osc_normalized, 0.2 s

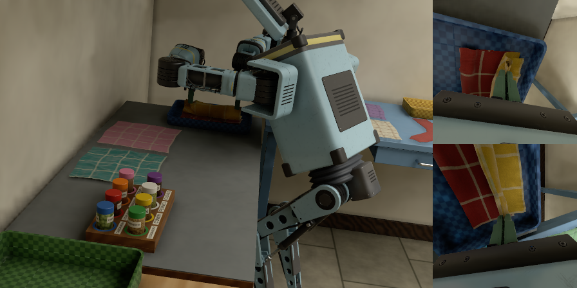R 371 -50 72, 13 -21 -97, 52 -82 24, 2. L 543 54 72, 14 -20 -97, 50 -83 25, 2. Base. Camera -843 1789 720, 54 -76 -35, -79 -61 11

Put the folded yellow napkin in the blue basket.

[-0.041, 0.064, -0.078, -0.051, -0.033, -0.001, 0.94, -0.040, 0.061, -0.077, -0.071, -0.040, 0.001, 0.94, 0.000, 0.000, 0.000]
